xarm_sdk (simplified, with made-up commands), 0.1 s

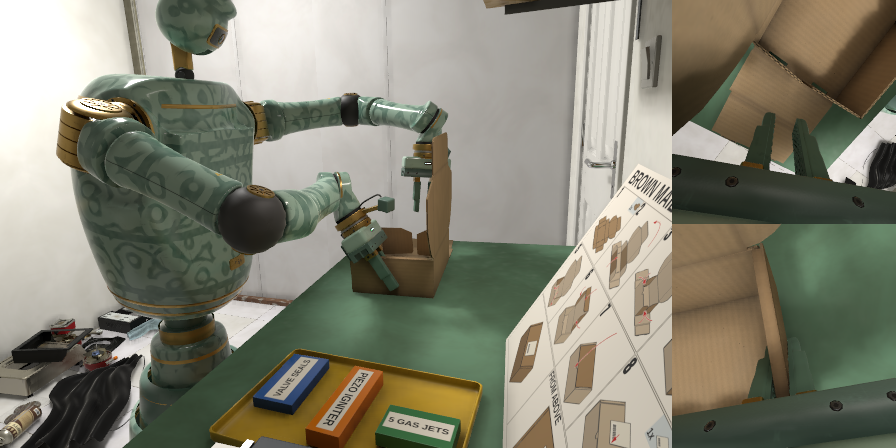R 493 -1 27, 54 -4 -84, -2 -100 3, 10. L 510 291 113, -7 -13 -99, -94 -33 11, 20. Base. Camera 676 -833 349, -32 92 -23, 95 32 -6
right.set_servo_cartesian([492.7, -0.6, 27.0, 177.8, -32.9, 0.1])
right.set_gripper_position(77)
left.set_servo_cartesian([509.7, 291.4, 113.4, 173.6, -5.4, -69.8])
left.set_gripper_position(156)
base.move(0.0, 0.0, 0.0)

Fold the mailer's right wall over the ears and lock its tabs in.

right.set_servo_cartesian([493.3, 13.1, 23.5, 176.8, -33.2, 0.6])
right.set_gripper_position(59)
left.set_servo_cartesian([512.7, 317.6, 109.7, 170.1, -6.4, -61.0])
base.move(-0.2, -0.1, 0.0)
